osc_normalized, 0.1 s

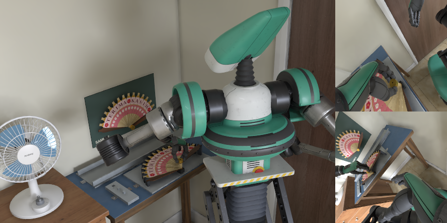R 181 -84 108, -17 96 -23, 85 2 -53, 96, tips 15 -12 123, 21 106 124, 4 106 125, -13 107 122, -28 104 102. L 343 175 74, 0 0 -100, -42 91 0, 17, tips 15 -30 124, 24 -63 125, 6 -60 125, -10 -43 56, -22 -42 51. Base. Camera -1118 473 1015, 89 -16 -42, -20 -98 -6

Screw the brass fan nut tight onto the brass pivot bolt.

[0.000, 0.000, 0.000, 0.000, 0.000, 0.000, -1.00, 0.000, 0.000, 0.000, 0.000, 0.000, 0.000, 0.000, 0.000, 0.000, 0.000, 0.000, 0.000, 0.000, 0.000, 0.000, 0.000, 0.000, 0.000, -0.002, 0.001, -0.202, 0.96, 0.000, 0.000, 0.000, 0.000, 0.000, 0.000, 0.000, 0.000, 0.000, 0.000, 0.000, 0.000, 0.000, 0.000, 0.000, 0.000, 0.000, 0.000]
